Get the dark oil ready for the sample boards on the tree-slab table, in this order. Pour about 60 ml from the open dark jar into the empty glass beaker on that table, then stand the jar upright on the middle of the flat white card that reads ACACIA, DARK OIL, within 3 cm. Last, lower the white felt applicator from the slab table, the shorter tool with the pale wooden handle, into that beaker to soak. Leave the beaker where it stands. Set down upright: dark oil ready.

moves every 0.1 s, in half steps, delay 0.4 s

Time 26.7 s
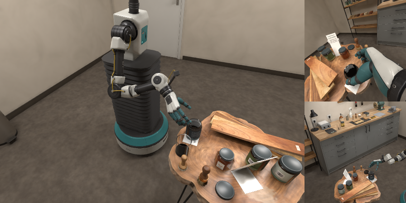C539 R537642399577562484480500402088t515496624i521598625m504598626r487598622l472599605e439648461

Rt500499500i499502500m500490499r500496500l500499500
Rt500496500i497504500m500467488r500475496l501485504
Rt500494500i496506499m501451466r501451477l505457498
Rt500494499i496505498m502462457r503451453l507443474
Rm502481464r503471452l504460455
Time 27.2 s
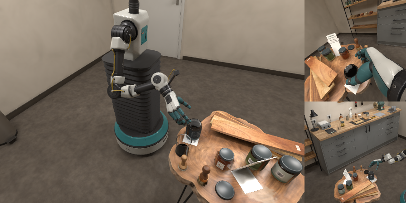C539 R537642399576563484480500402087t515496624i521598625m504598625r487598621l472598605e439648460

Rm501495482l502486459
Ri499503499r500499490l500500480
Rm500499498l501500496
R498498496500498500500t500509501i500490500r500500498l501501497
R494498482500496503500t500511501i500488501
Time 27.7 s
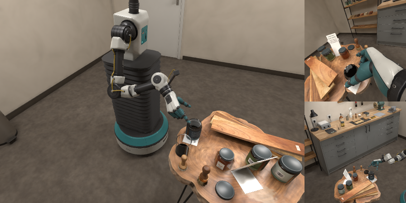C539 R537642399576563484480500402071t515489623i516603625m506546581r490541577l479538581e439648460

R487502463501494506500t500514501i500486501l500501498
R481502445501490506500t500512500i500487500
R476506431501488508500t500512500i500488500
R473506420500486510500t500512500i500489500
R472506412500484510500t500512500i500490500
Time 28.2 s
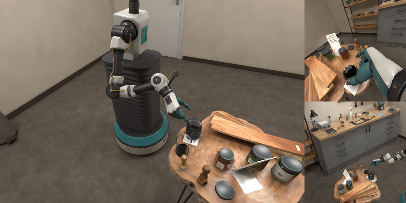C539 R536642397576563486482500402056t515498624i515593625m506543575r490540566l479539560e437647458

R470506408500484510500t500510500i500495500
R470506408501484511500t500499500
R469506409501486511500t500507499i501488498m500500498r500501499l501500499
R470506411500486510500t500500499i500499500m500500499r500500501l501500500
R473506420501486508500t500511498i500491498m500500499r500500499l500500499
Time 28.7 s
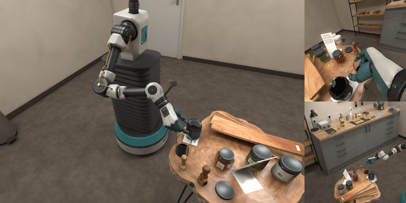C539 R530645378572569494493499400028t515516625i515575626m506543575r490540566l478539560e426629442

R478504432499488507500t500501501i499504501m500500501r500500501l500500501
R482502449499492507500
R488502464499494504500t500497501
R491500480
hold
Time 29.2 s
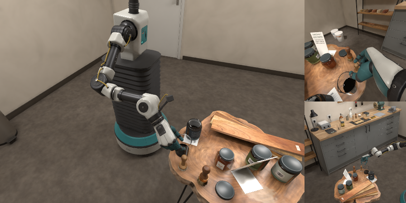C539 R523648357567575504506500400016t515524623i516567624m506543573r490540565l479539559e428619435

R496496499499500502500
hold
hold
hold
R503506503
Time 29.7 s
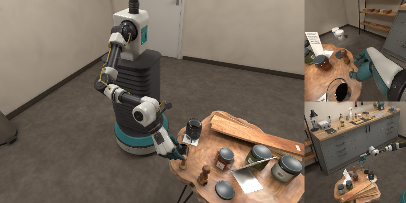C539 R521649350565576506509500400021t515522625i515572626m506543574r490540566l479539560e433619433

R507516504
R512530505500502500500
R515534504
R515534504
R513524503
